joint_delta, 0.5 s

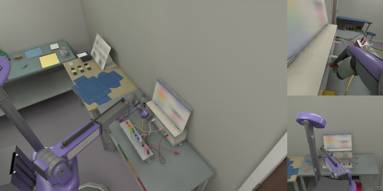R joints -38 80 294 -47 -85 144, 767 358 76, 51 0 -86, 1 -100 1, 0, tips 10 45 119, 16 64 122, 7 32 69, -8 29 64, -17 31 56. Torso joints 697. Base. Camera 400 -661 1392, 21 68 -70, 95 -32 -3

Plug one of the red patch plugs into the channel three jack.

R504496474493572441501t500499500i500501500m500500500r499500500l500500501 B500500500
